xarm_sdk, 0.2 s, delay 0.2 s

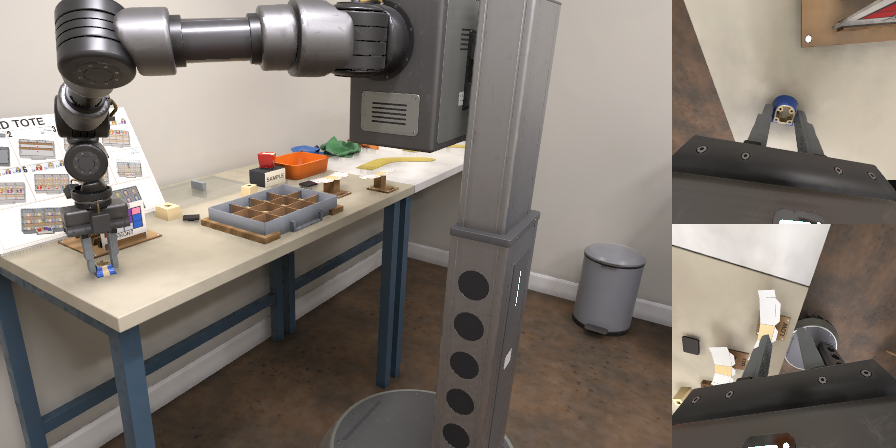R 350 -435 152, 0 0 -100, -88 -47 0, 36. L 497 494 20, 0 0 -100, -30 -95 0, 31. Base. Camera -394 970 425, 54 -77 -33, -82 -57 1
right.set_servo_cartesian([350.2, -435.2, 151.8, -179.8, -0.1, -61.9])
right.set_gripper_position(279)
left.set_servo_cartesian([497.0, 493.9, 19.6, 180.0, -0.1, -17.3])
left.set_gripper_position(241)
base.move(0.0, 0.0, 0.0)

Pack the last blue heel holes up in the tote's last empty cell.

right.set_servo_cartesian([350.3, -435.0, 151.9, -179.8, -0.1, -61.9])
left.set_servo_cartesian([492.6, 468.2, 60.9, 180.0, -0.2, -16.5])
left.set_gripper_position(195)
base.move(-0.2, 0.0, 0.0)
